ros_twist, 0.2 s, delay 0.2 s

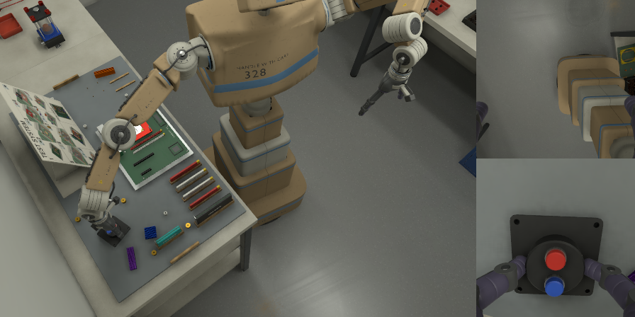R 264 -705 32, 0 0 -100, 86 52 0, 47, tips 0 -33 146, 0 31 146. L 369 254 360, 0 0 -100, 0 -100 0, 126, tips 0 75 146, 0 -74 147. Base. Camera 846 -474 1388, -42 20 -88, 43 91 0

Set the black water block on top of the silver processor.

right_twist: {linear: {x: 0.005, y: 0.011, z: 0.077}, angular: {x: 0.04, y: -0.01, z: 0.09}}
right_gripper: {position: 0.032}
right_thumb: {thumb_x: 0.000, thumb_y: 0.000, thumb_z: 0.000}
right_index: {index_x: 0.000, index_y: 0.000, index_z: 0.000}
left_twist: {linear: {x: 0.000, y: 0.000, z: 0.000}, angular: {x: 0.00, y: 0.00, z: 0.00}}
left_gripper: {position: 0.126}
left_thumb: {thumb_x: 0.000, thumb_y: 0.000, thumb_z: 0.000}
left_index: {index_x: 0.000, index_y: 0.000, index_z: 0.000}
cmd_vel: {linear: {x: 0.000, y: 0.000}, angular: {z: 0.00}}
